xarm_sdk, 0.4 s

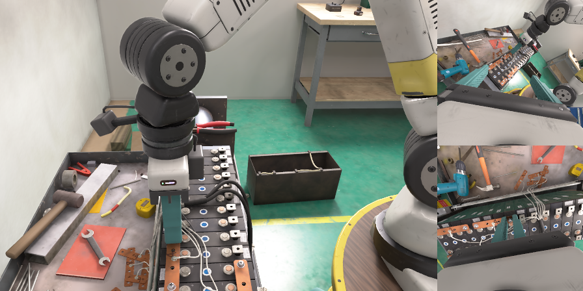R 502 -236 1010, 0 0 -100, -24 -97 0, 15. L 519 56 1165, -6 -82 -57, -89 -22 41, 110. Camera 583 141 1392, -31 -79 -52, -94 35 3
right.set_servo_cartesian([502.1, -236.5, 1010.3, 179.9, 0.2, -14.0])
right.set_gripper_position(117)
left.set_servo_cartesian([519.5, 56.2, 1165.1, 144.2, -45.5, -48.8])
left.set_gripper_position(850)

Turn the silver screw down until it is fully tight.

right.set_servo_cartesian([502.0, -236.5, 1010.3, 179.8, 0.0, -15.1])
right.set_gripper_position(0)
left.set_servo_cartesian([519.4, 56.2, 1165.1, 144.3, -45.6, -48.8])
